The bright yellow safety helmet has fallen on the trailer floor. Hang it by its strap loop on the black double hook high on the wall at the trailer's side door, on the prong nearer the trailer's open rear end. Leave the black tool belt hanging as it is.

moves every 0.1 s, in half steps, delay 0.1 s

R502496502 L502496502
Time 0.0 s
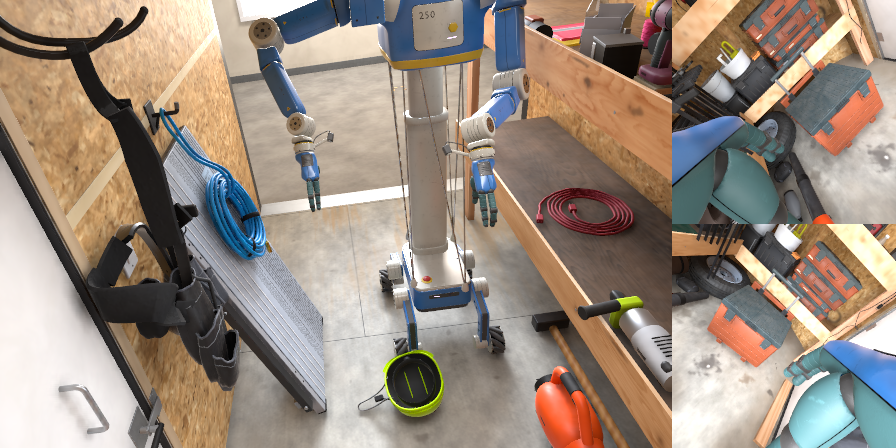C533 R461687572500600500505500400096t515488623i521606624m504606625e435583653 L576687528500600500495500600096t515512623i521394624m504394625e621636622

B499496500
B496486500
B493471500
B490458500
B487448500
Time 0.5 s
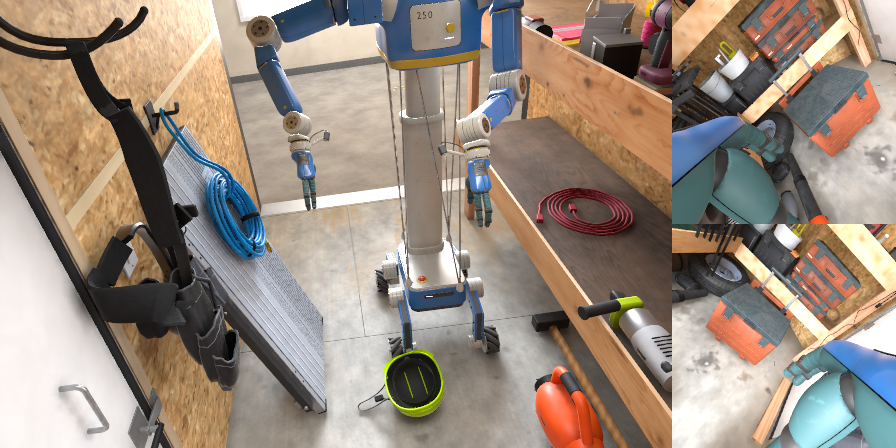C533 R456686573499600500505500400096t515488623i521606624m504606625e429582654 L571687529499600500495500600096t515512623i521394624m504394625e615636623

B485442500
B485440500
B485442500
B487448500
B489458500
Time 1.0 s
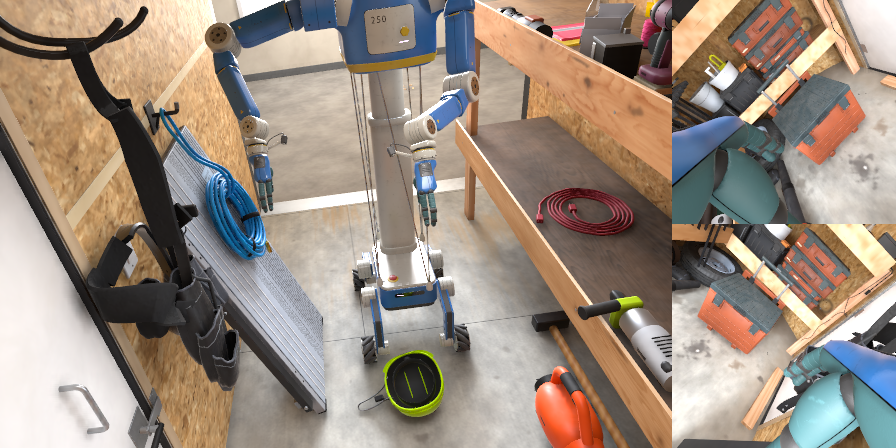C533 R421687580501600500505500400096t515488623i521606624m504606625e399582660 L535687536501600500495500600096t515512623i521394624m504394625e585636629

B492471500
B496485500
hold
hold
hold
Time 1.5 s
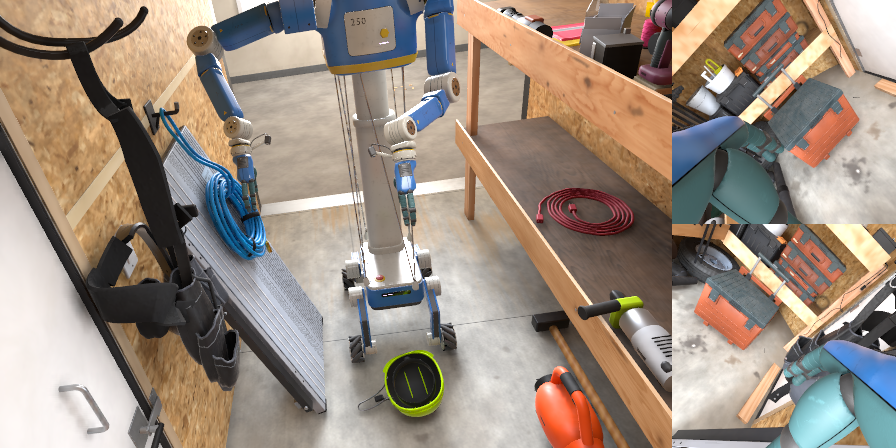C533 R411687582501600500505500400096t515488623i521606624m504606625e385582663 L526687538501600500495500600096t515512623i521394624m504394625e573636633

L502498502
hold
hold
hold
hold
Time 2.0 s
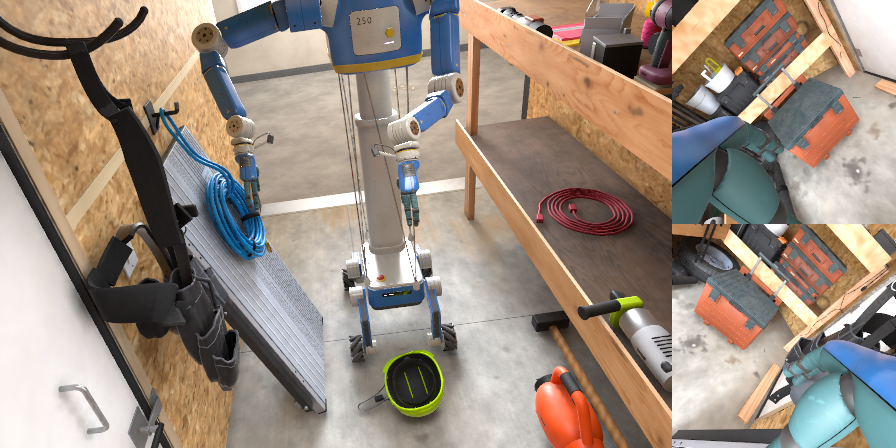C533 R412687582500600500505500400096t515488623i521606624m504606625e386582662 L527687538500600500495500600096t515512623i521394624m504394625e572636632

hold
hold
R518496501500510500500t500506501i500494501m500493500 L530496504e524500498
R528500498502520498500t500512501i500488501m500488500 L552496506e552498496
R540504497504530496500t500513501i500486501m500488500 L578496505e585492492
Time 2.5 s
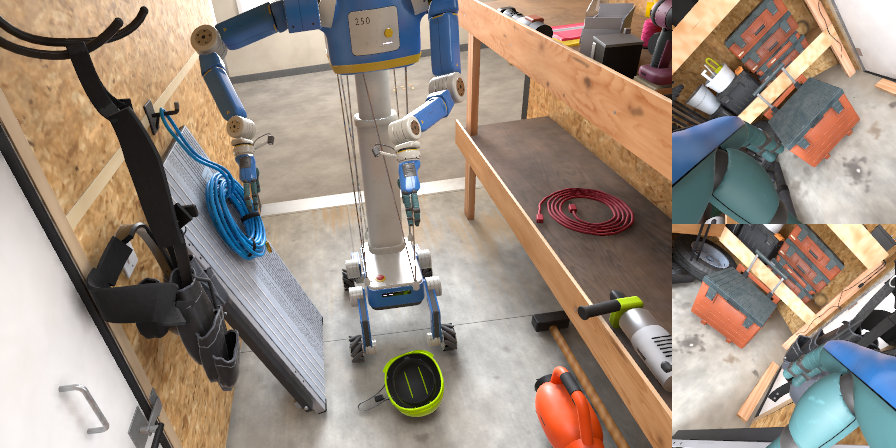C533 R413687581501600501500501400095t515492624i521601625m504602625e386583663 L529687538500600500495500600096t515512623i521394624m504394625e574636632

R547506493504536494500t500512500i500489500m500488500 L592496506e592488496
R553508494504538494500t500512500i500489500m500488500 L600498507e582492510
R553506492504540494500t500503500i500501500m500497500 L598498507e567496519
R551506493504540496500t500511500i500494500m500497500 L598496507
R549506493504538496500t500504500i500496500m500495500 L594496506
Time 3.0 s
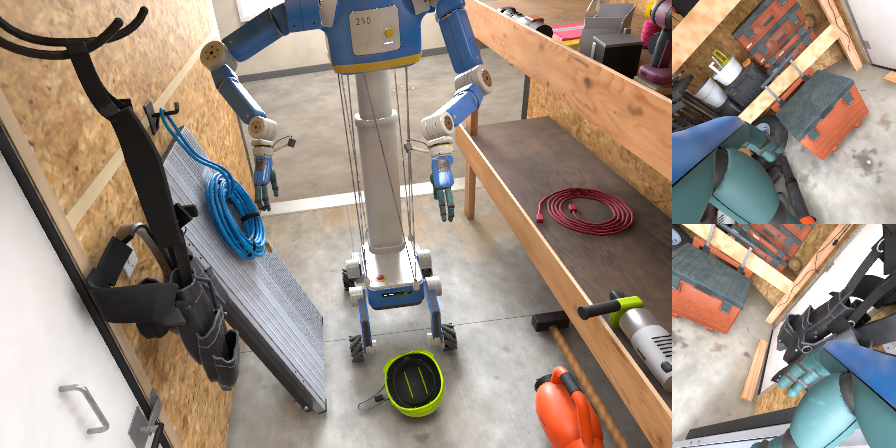C533 R425689579507600504467506406064t515508625i521587626m504587625e390597663 L553687539500600500495500600096t515512623i521394624m504394625e595634634

R551508493504538494500i500497500m500495500 L582496506
R553508494502538494500t500505500i500497500m500498500 L564498506
R555508492502538496500t501519497i500488499m500495499 L536498502
R557508492504538496500t500505499i500496499m500497499
R561508490504540494500t500493500i500503500m500500501e552558467 L502498502
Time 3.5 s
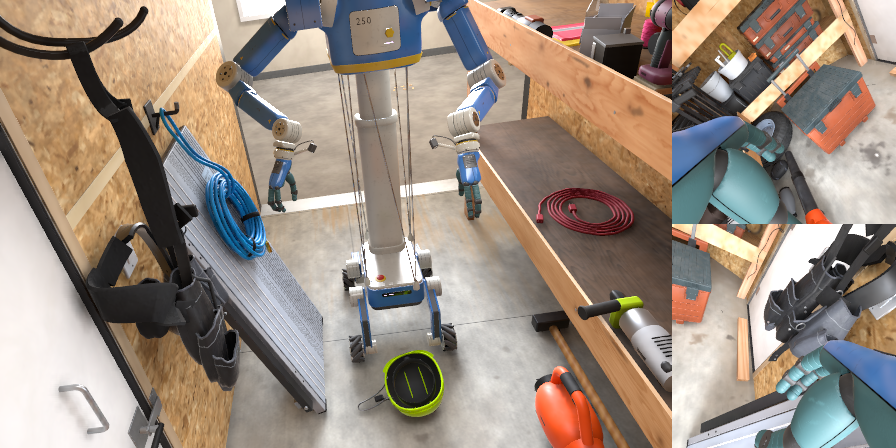C533 R439692577512599504438511423040t516523623i521576625m504580625e399613660 L569687540500600500495500600096t515512623i521394624m504394625e606633639

R567512491504540494500m500502500
R573512489504538494500m500502500
R581512487504538494500
R593514486504538494500
R601518487504538496500e598546451
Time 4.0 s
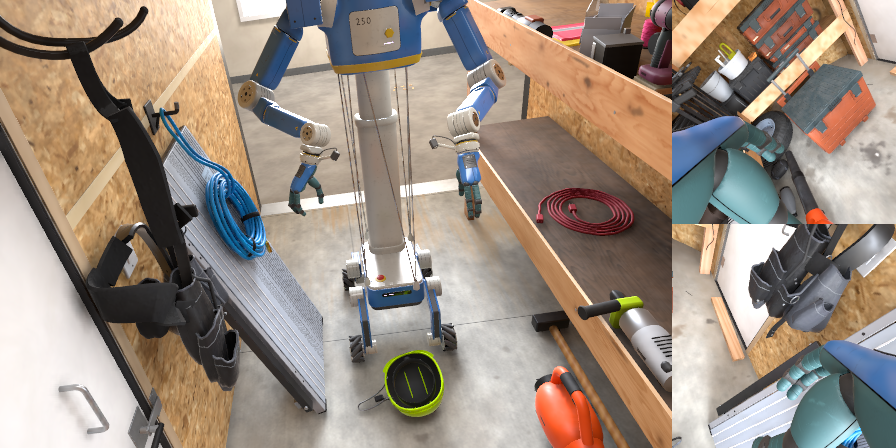C533 R458696574519598502415518450054t515513624i521581626m504582625e416629651 L569687540500600500495500600096t515512623i521394624m504394625e606633639

R609520485504536496500e604538449
R611518484504532496500e608530451
R611518484504530496500e609524455 L502498502
R609518483502528496500e607514457
R593514486502522496500
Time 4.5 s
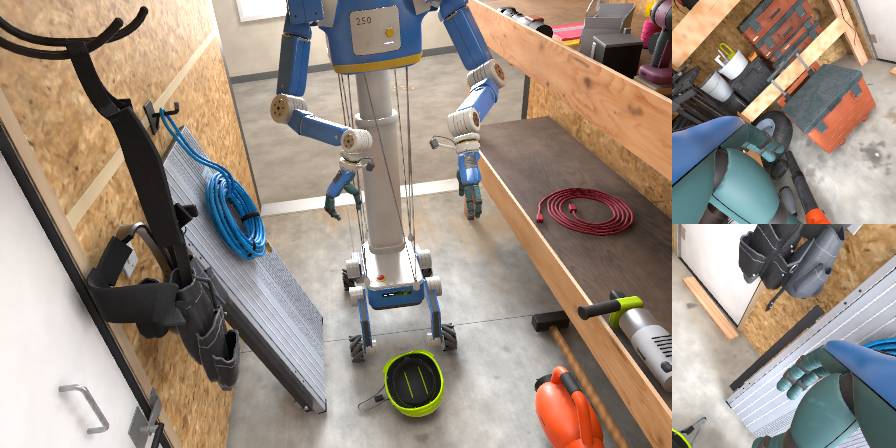C533 R487702569523597500405523479054t515512624i521581626m504582625e443639639 L569687540500600500495500600096t515512623i521394624m504394625e606633639

R571510491500516496500
R538504495500510498500
R512500499
R498498502
hold
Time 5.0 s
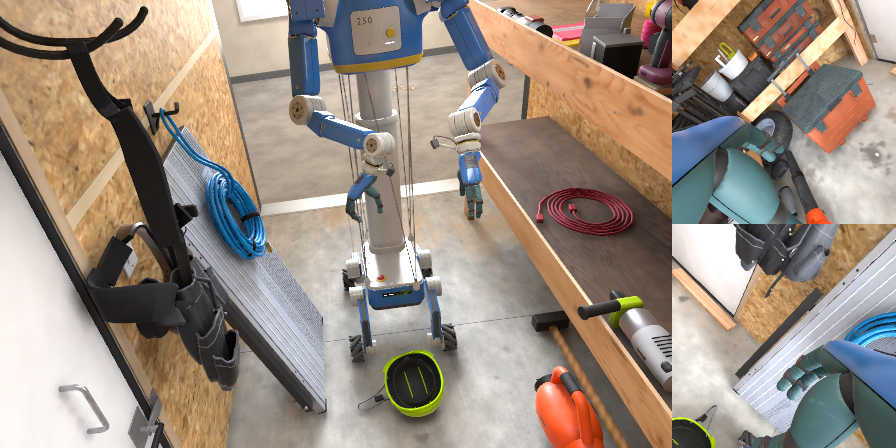C533 R500704566524597498404524489054t515512624i521581626m504582625e459639633 L569687540500600500495500600096t515512623i521394624m504394625e606633639

hold
hold
R498496502 L498496502
R498494504 L498494504
hold
hold
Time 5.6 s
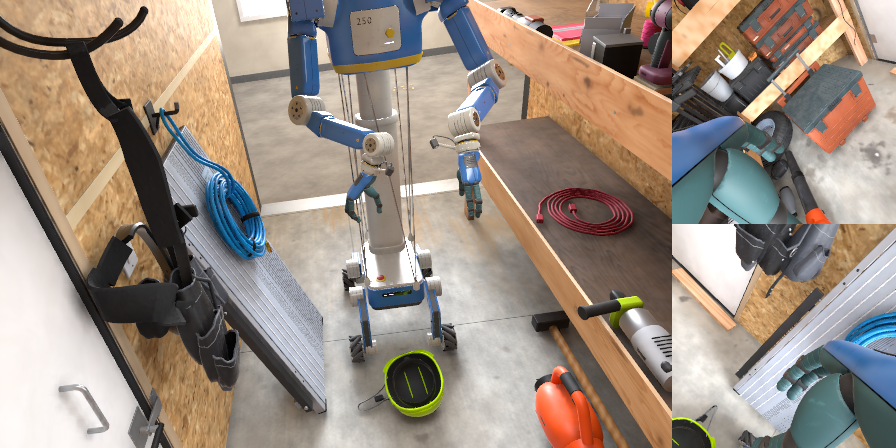C533 R499704567525597498404524489054t515512624i521581626m504582625e458639634 L569686540500600500495500600096t515512623i521394624m504394625e606633639

R498498502
hold
R498500502 L498498502
R498504502e498504496 L498504502e500504496
R500510502e498512496 L498510502e500512496
R500518500e500522496 L500518502e500520496
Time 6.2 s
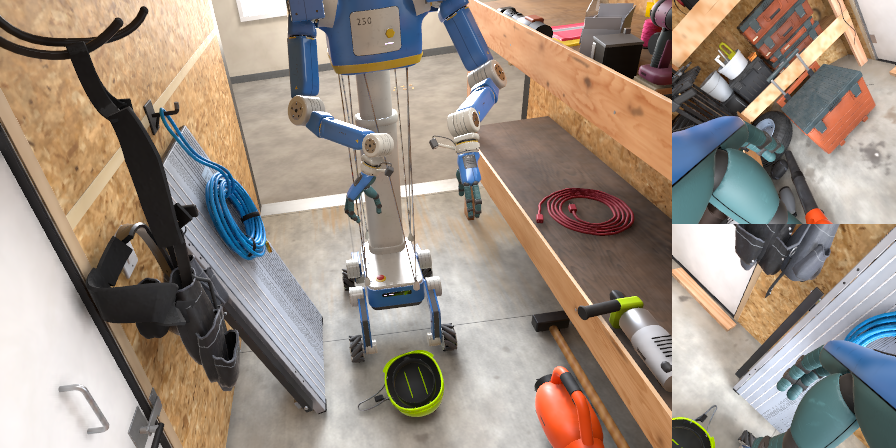C533 R499705567525597498404524489054t515512624i521581626m504582625e458640634 L569687540500600500495500600096t515512623i521394624m504394625e606633639

R500524500e502528498 L500524502e500528498
R498532502e500534498 L500532502e498534498
R500538502e502540500 L500538502e498540498
R500546502e502544500 L498544502e498544498
R500550502e504544498 L498550502e496546498
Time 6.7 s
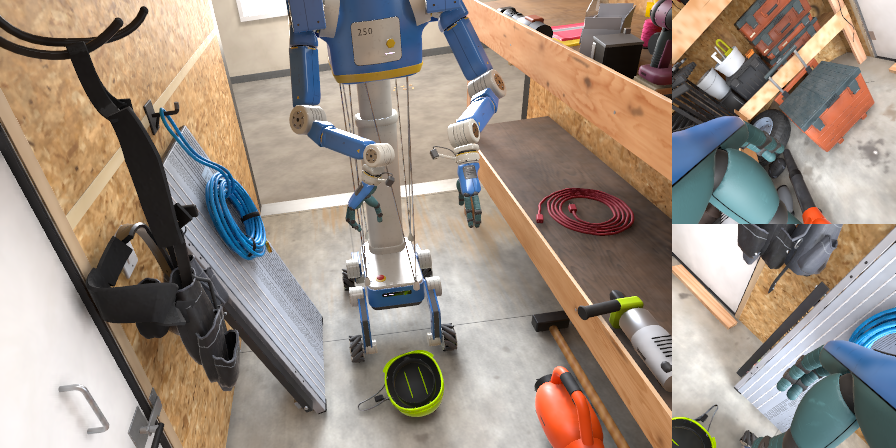C533 R499714567525597498404524489054t515512624i521581626m504582625e458647634 L569696540500600500495500600096t515512623i521394624m504394625e606641639

R500550502e502542498 L498550502e496544498
R498542502e502542498 L500544502e498542498
R498538502e500542500 L500538502e500542498
R498540502e502542500 L500538502e498542498
R500540502e500542498 L500538502e498542498
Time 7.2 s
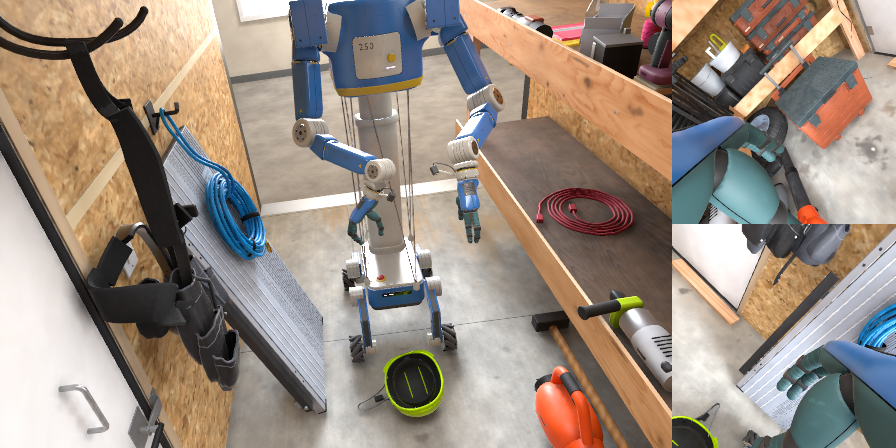C533 R499726567525597498404524489054t515512624i521581626m504582625e458659634 L569709540500600500495500600096t515512623i521394624m504394625e606653639

R500540502e500542498 L500540502e500542498
R500540502e500542498 L500540502e500542498
R498540502e500542500 L498540502e498542498
R500538502e500542500 L498538502e498542498
R500540502e500542498 L498540502e498542498
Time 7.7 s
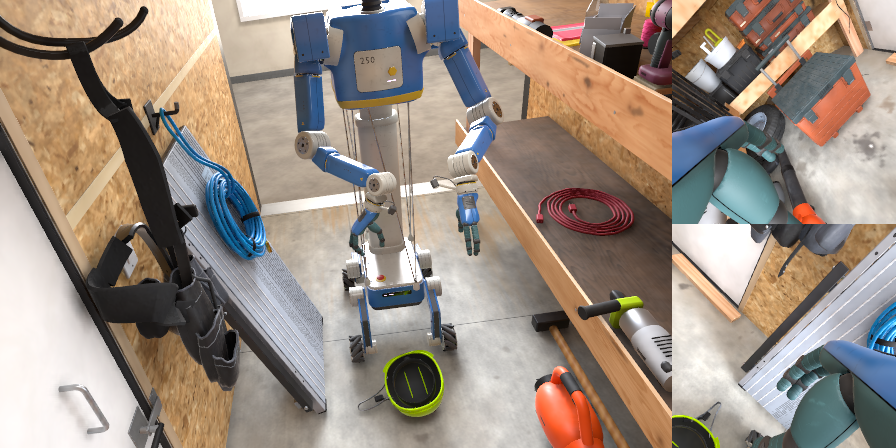C533 R499738567525597498404524489054t515512624i521581626m504582625e458670634 L569720540500600500495500600096t515512623i521394624m504394625e606664639

R500538502e500542498 L500538502e500542498
R498542502e502544500 L500542502e498544498
R498540502e502544500 L500540502e498544498
R500540502e500542498 L500538502e498542498
R500538502e500542498 L500536502e500542498
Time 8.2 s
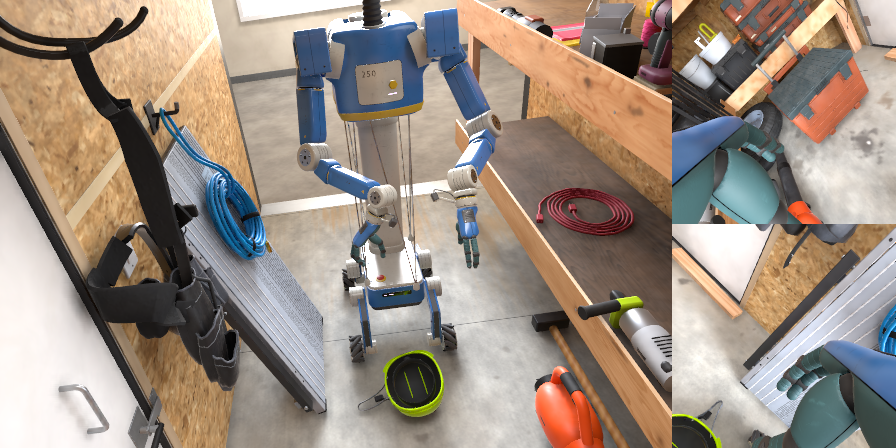C533 R499749567525597498404524489054t515512624i521581626m504582625e458681634 L569731540500600500495500600096t515512623i521394624m504394625e606675639

R500542502e500542498 L500540502e500542498
R500542502e500542498 L498542502e498542498
R498538500e500542498 L498540502e498542498
R498538500e502542500 L498540502e498542498
R498540502e502542500 L500540502e500542498
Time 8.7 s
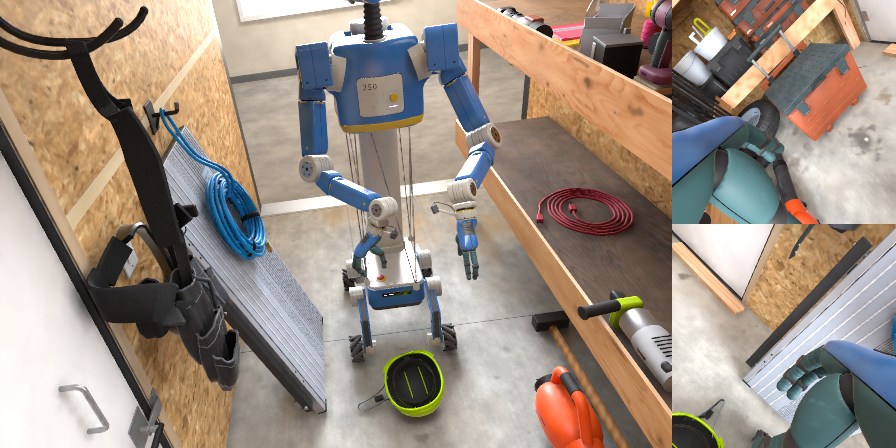C533 R499760567525597498404524489054t515512624i521581626m504582625e458693634 L569743540500600500495500600096t515512623i521394624m504394625e606687639

R500538502e500540498 L500536502e500540498
R500538502e500540498 L500538500e498542498
R500540502e502542498 L500540500e498542498
R500542502e502544500 L500542502e498542498
R500540500e500542498 L500538502e500542498
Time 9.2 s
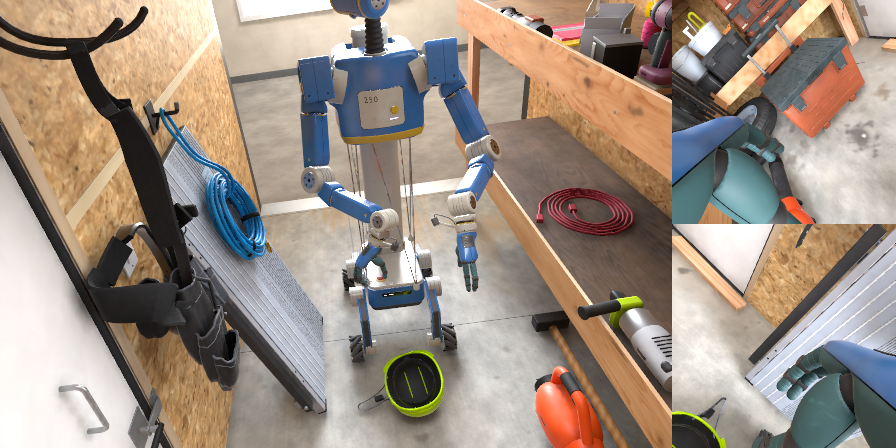C533 R499771567525597498404524489054t515512624i521581626m504582625e458704634 L569754540500600500495500600096t515512623i521394624m504394625e606698639

R500540502e500544498 L498538502e500544498
R498542502e500544498 L498542502e498544498
R498540502e500544500 L500540502e498542498
R500540500e500542498 L500540502e500542498
R500542502e502544498 L500540502e500544498
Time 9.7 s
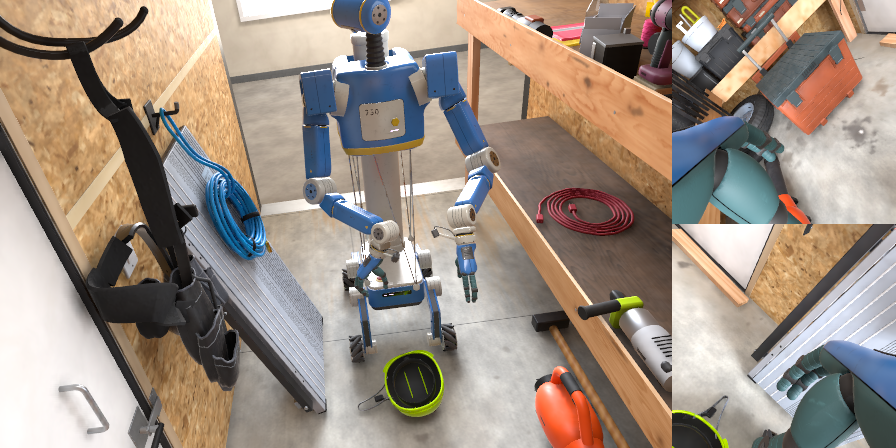C533 R499782567525597498404524489054t515512624i521581626m504582625e458715634 L569765540500600500495500600096t515512623i521394624m504394625e606709639

R500542502e500544498 L500540502e498544498
R500538502e500542500 L500538502e498542498
R500532500e500540498 L498534502e500540498
R500528500e498542498 L498528502e502540498
R498520500e498532498 L500520500e502532496
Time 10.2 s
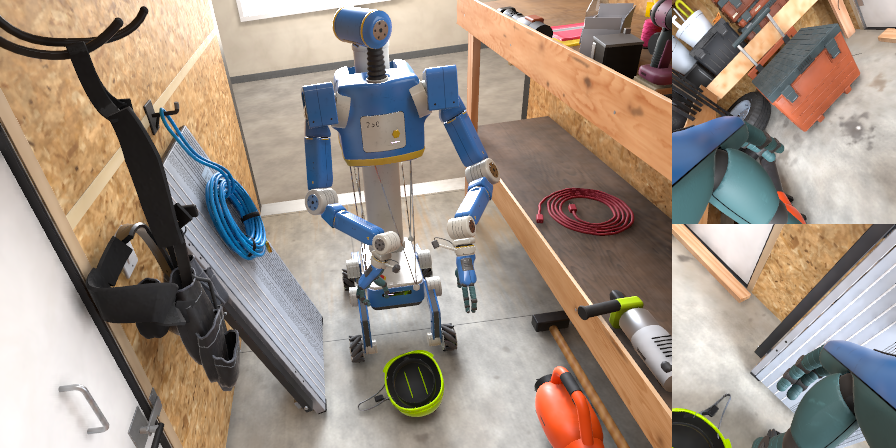C533 R499793567525597498404524489054t515512624i521581626m504582625e458726634 L569776540500600500495500600096t515512623i521394624m504394625e606720639

R498514502e500520500 L500514500e500520498
R500508502e500508500 Le498508498
hold
hold
hold
L500502502
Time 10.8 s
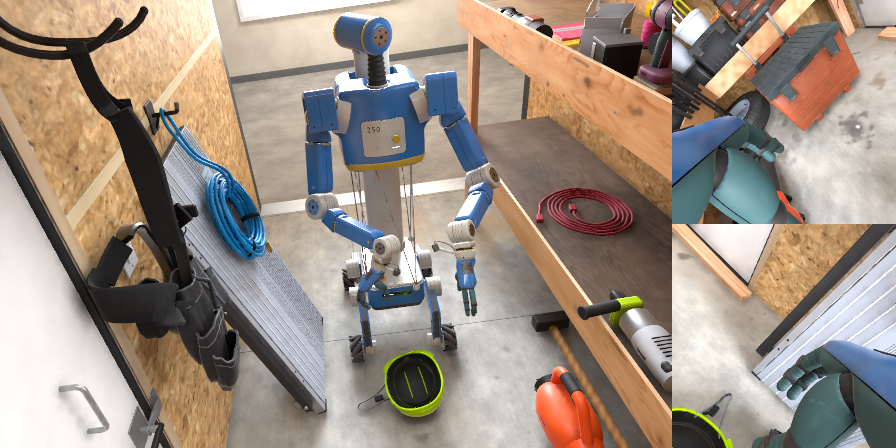C533 R499796567525597498404524489054t515512624i521581626m504582625e458731633 L569778540500600500495500600096t515512623i521394624m504394625e606725639

R500504502e502506500 L500506502e498506500
R500512502e502514500 L500512502e498514498
R498520502e500522500 L500518502e500522498
R498526500e500528498 L500524502e500528498
R500532500e500536498 L498532502e500536498
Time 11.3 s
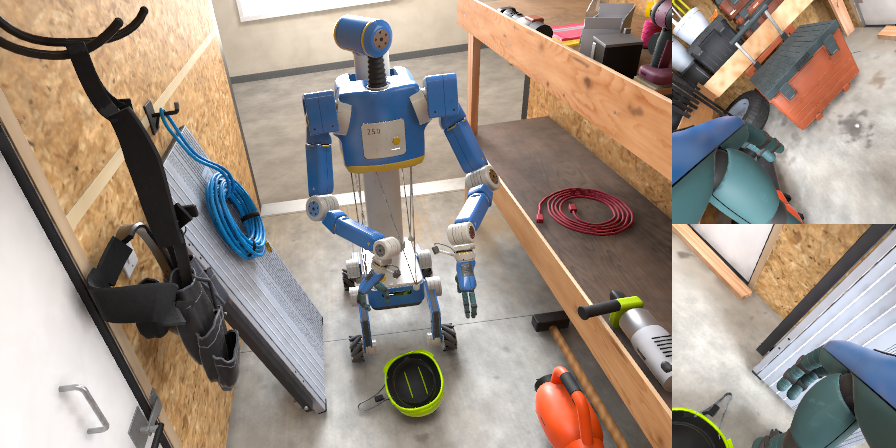C533 R499799567525597498404524489054t515512624i521581626m504582625e458734634 L569781540500600500495500600096t515512623i521394624m504394625e606728639

R500538500e500542498 L498538500e498542498
R500544502e502544500 L500546500e498546498
R500552502e504544500 L500550500e496546500
R500552502e504544500 L500550502e496544500
R500546500e502542498 L500546502e498544500
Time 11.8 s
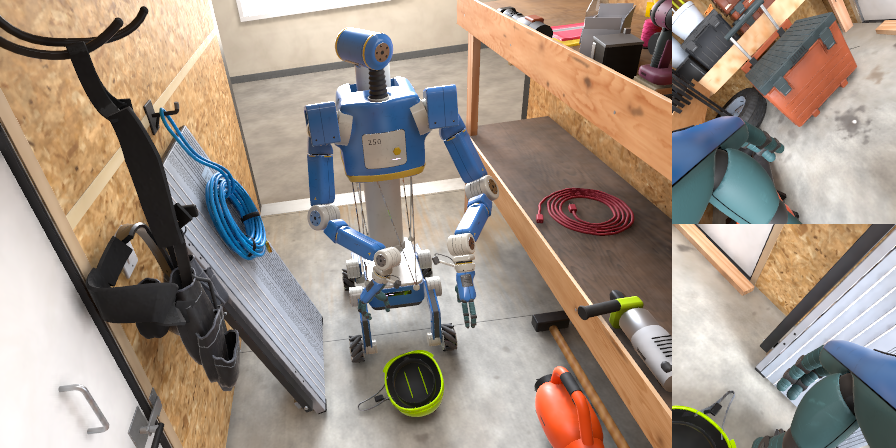C533 R499810567525597498404524489054t515512624i521581626m504582625e458745634 L569793540500600500495500600096t515512623i521394624m504394625e606738639

R500540502e500542498 L500542502e500542500
R500538502e500542500 L500540502e500542498
R498540502e500542500 L500538502e500542498
R498542500e502542500 L500540502e498544498
R500540500e500542498 L500540500e498542498
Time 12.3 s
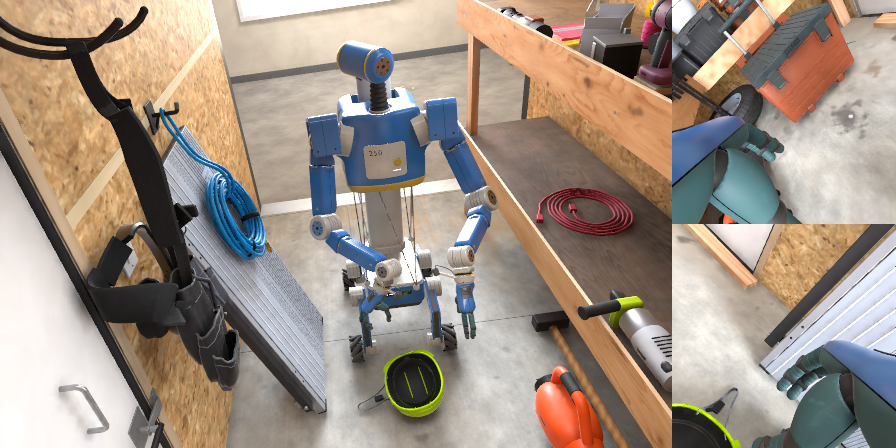C533 R499822567525597498404524489054t515512624i521581626m504582625e458756634 L569805540500600500495500600096t515512623i521394624m504394625e606750639

R500540500e502542498 L498540500e498542498
R500540502e500542500 L498538500e500542498
R500538502e500542500 L500538502e500542500
R500538502e500542500 L500538502e500542500
R498538500e500542500 L500536502e500542500
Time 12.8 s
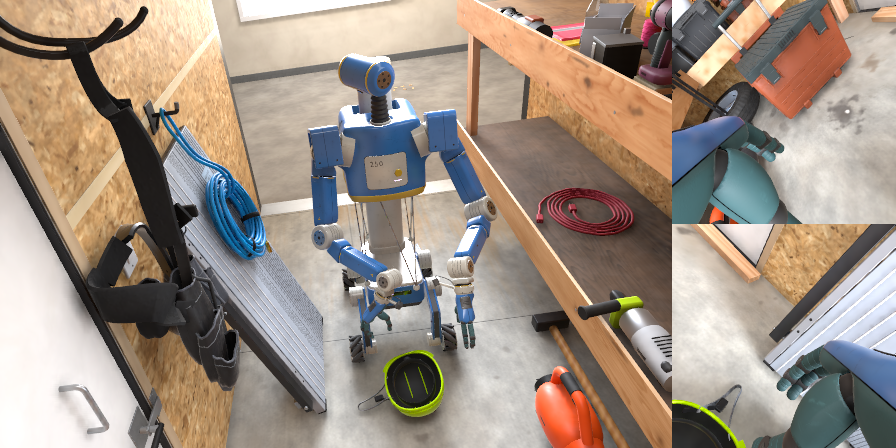C533 R499833567525597498404524489054t515512624i521581626m504582625e458767634 L569816540500600500495500600096t515512623i521394624m504394625e606761639

R500542500e500544500 L500540500e498544498
R500540500e500544498 L500542500e500544498
R500542502e500544500 L500544502e498544498
R500542502e500544500 L500540502e500544500
R500544502e502544500 L500542502e498544500
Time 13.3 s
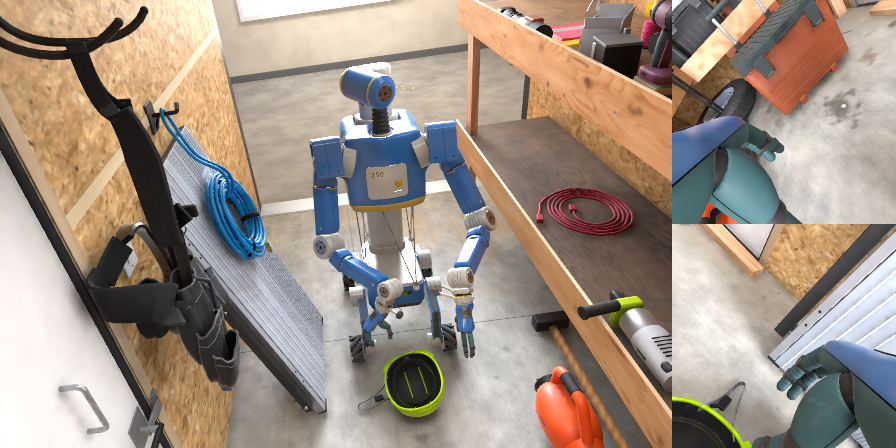C533 R499844567525597498404524489054t515512624i521581626m504582625e458778634 L569827540500600500495500600096t515512623i521394624m504394625e606772639

R500540500e502542498 L500540500e498542498
R500538500e500542498 L500540500e498542498
R500540500e500542498 L498538500e500542498
R498540500e500544500 L498538502e500542498
R498540502e500544500 L500540502e500542500
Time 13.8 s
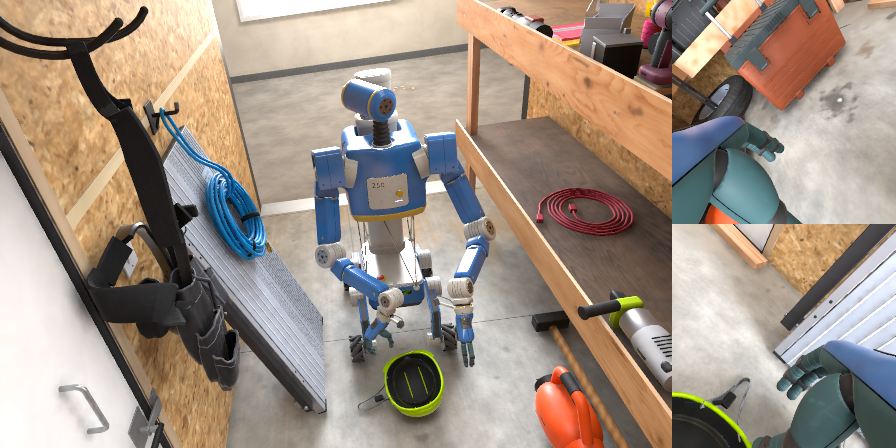C533 R499856567525597498404524489054t515512624i521581626m504582625e458790633 L569838540500600500495500600096t515512623i521394624m504394625e606784639

R500540502e500542500 L500540500e498544500
R500540500e500542500 L500540500e498542500
R500540500e500542498 L500540500e500542498
R500540500e500542500 L500540502e500542500
R500538500e500542500 L500538502e500542500
